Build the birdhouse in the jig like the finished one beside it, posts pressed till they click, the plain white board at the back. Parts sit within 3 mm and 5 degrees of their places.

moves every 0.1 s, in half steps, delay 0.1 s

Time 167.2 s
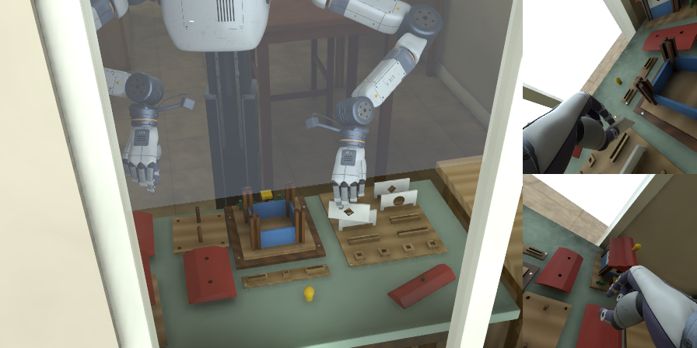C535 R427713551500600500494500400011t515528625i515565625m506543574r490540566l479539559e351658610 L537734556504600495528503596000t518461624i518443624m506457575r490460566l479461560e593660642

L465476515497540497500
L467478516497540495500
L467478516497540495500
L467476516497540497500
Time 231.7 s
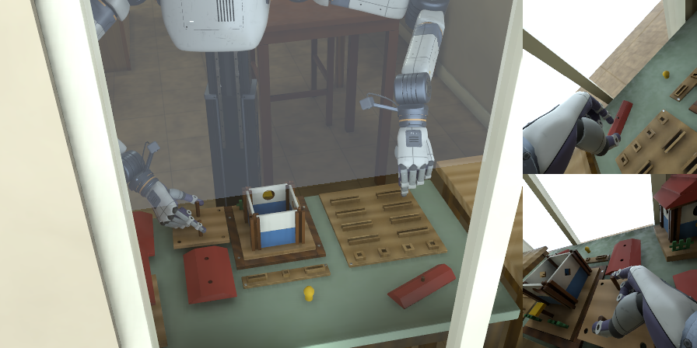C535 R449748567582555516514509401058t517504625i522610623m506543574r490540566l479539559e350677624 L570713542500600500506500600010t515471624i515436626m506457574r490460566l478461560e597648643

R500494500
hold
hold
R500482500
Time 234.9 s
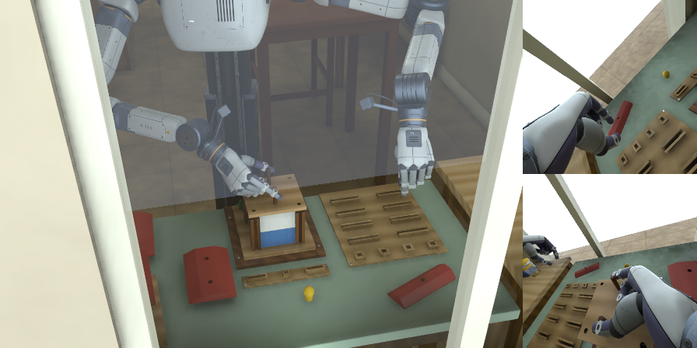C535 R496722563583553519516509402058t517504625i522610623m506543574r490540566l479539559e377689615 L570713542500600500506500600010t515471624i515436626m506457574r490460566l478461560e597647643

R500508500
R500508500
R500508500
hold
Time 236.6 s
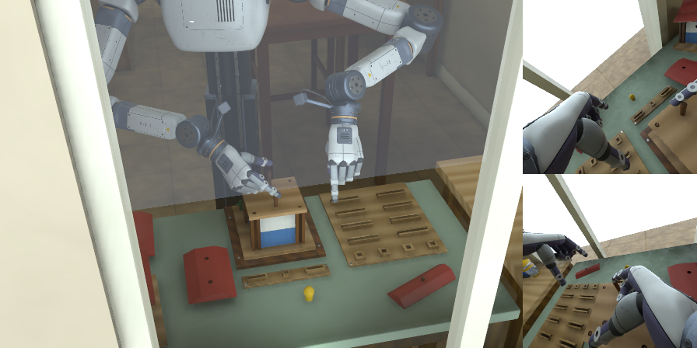C535 R496718563583553518516509402072t515488623i515605624m506543574r490540566l479539559e377689614 L528713548491600499500501600066t515509624i515398625m506457574r490460566l478461560e592657634

R447474496498500506500i499500500 L382500515500494508500
R417500492497500510500i501501500 L381498517500494508500
R401520491496498513500i502501500 L383500517500494506500
R388530492496498515500 L383500517500496506500e432548446
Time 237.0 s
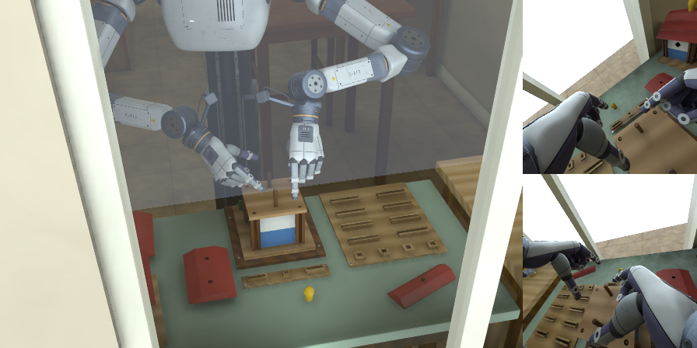C535 R485715562580557518515509402071t515488623i514605624m506543574r490540566l479539559e369683614 L505713551486599499495501600066t515509624i515398625m506457574r490460566l478461560e582668625

R386530491495498517500e422448518 L384500515500496506500e426544446
R384532491495498517500e426446519 L384500515500496508500e418544450
R387530489495498517500e434446521 L386500516500494508500e413544455
R384534491495500517500e440448523 L383500517500494508500e408540458
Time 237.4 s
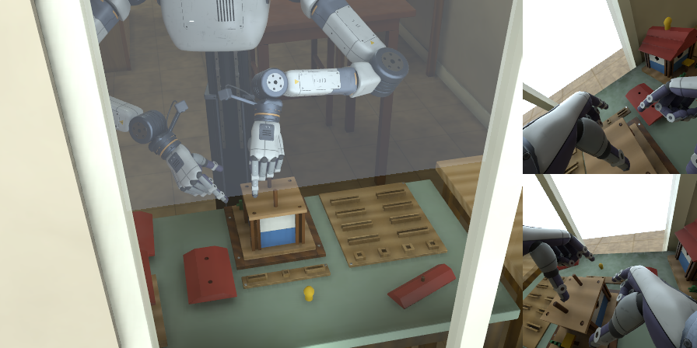C535 R462721560573566516516507401072t515488623i515605624m506543574r490540566l479539559e354674617 L482713554481598498492500600066t515509624i515398625m506457574r490460566l478461560e568677614

R384532491495500517500 L382498515498496508500
R386532491495500517500 L383500517498496506500
R386532491495498517500 L386500516500496506500
R386532491495498517500 L383500517500494508500e395522473
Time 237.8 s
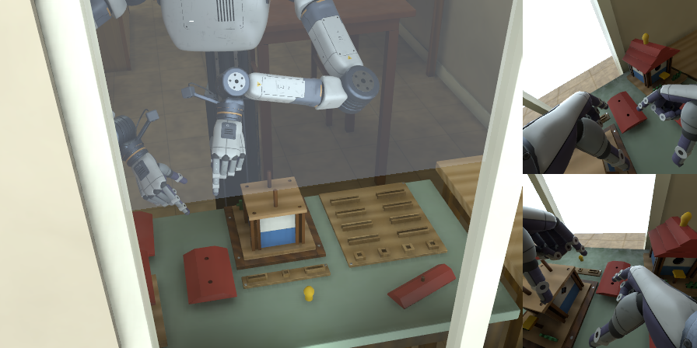C535 R439728558565575514515506401072t515488623i515605624m506543574r490540566l479539559e343664622 L459713557476597497489501599066t515509624i515398625m506457574r490460566l478461560e549685607

R384532491495498517500 L384502515500494508500e396516479
R384532491495500517500 L386508516500494508500e396514488
R384532491495500517500 L390520515500496508500e401516497
R386534491495500517500e482468514 L405548515500496508500e420522511
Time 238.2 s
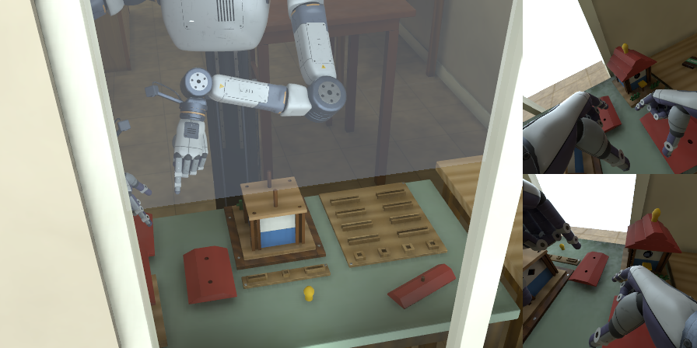C535 R417735556556582512515504401072t515488623i515605624m506543574r490540566l479539559e336654625 L437714560471596496485500599066t515509624i515398625m506457574r490460566l478461560e529689603

R389532490495498517500e480492526 L426576511498496508500e442528523
R390534492497498518500 L457598507498494506500e470534533
R392532493497498518500 L482606505498494506500e490534537
R398530493495498517500 L497602503500496506500e503532534
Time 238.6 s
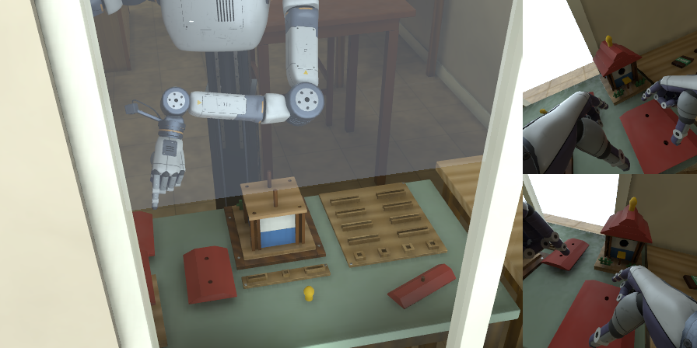C535 R394741555546588510515503401072t515488623i515605624m506543574r490540566l479539559e333651630 L423729562468594494482500598066t515509624i515398625m506457574r490460566l478461560e516693606

R413526492496498513500 L502590501500496508500e504526530
R431526495497500512500 L502576499e504520524
R445526495497500510500 L502562501499498504500
R463528498 L502546501
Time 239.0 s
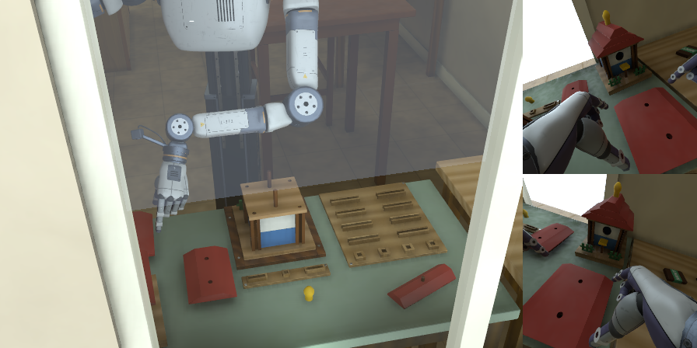C535 R378747553538592508515502401072t515488623i515605624m506543574r490540566l479539559e331656636 L423745562464593494480499598066t515509624i515398625m506457574r490460566l478461560e516699612

R480524499 L502532501499498502500
R494516500 L500516500
hold
hold
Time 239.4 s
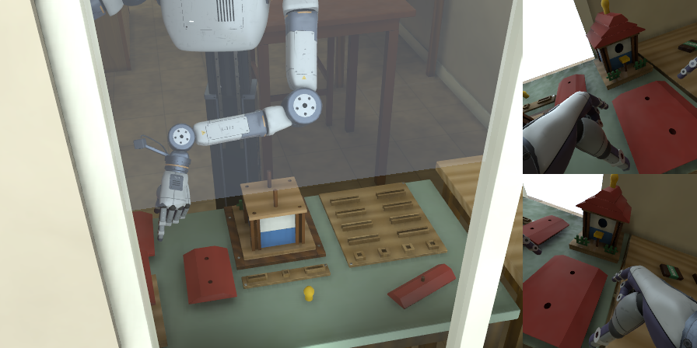C535 R374751553537593507515502401072t515488623i515605624m506543574r490540566l479539559e331659637 L423751562463593493479499598066t515509624i515398625m506457574r490460566l478461560e516701614

hold
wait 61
Lt500501500i504500500
hold
hold
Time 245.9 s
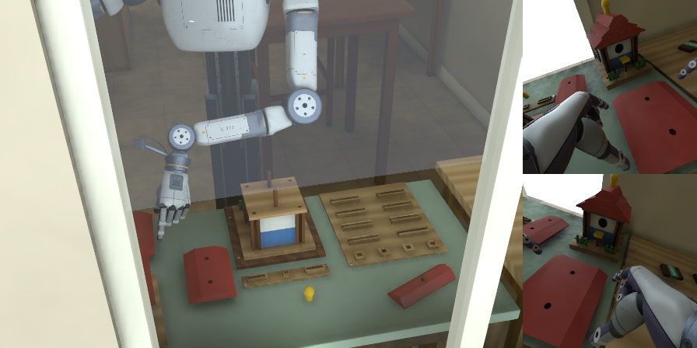C535 R374751553537593507515502401072t515488623i515605624m506543574r490540566l479539559e331659637 L423751562463593493479499598066t515509624i517399625m506457574r490460566l478461560e516701614

Li503500501
Li502501501
hold
Li500499500
hold
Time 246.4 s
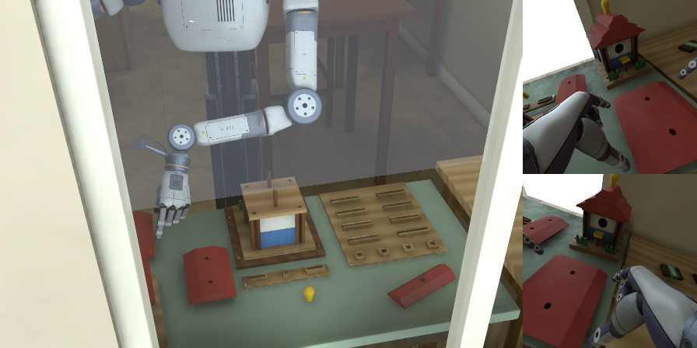C535 R374751553537593507515502401072t515488623i515605624m506543574r490540566l479539559e331659637 L423751562463593493479499598067t515510624i521399626m506457574r490460566l478461560e516701614

Li500498499
hold
Li500498499
Li500497499
Li500497499
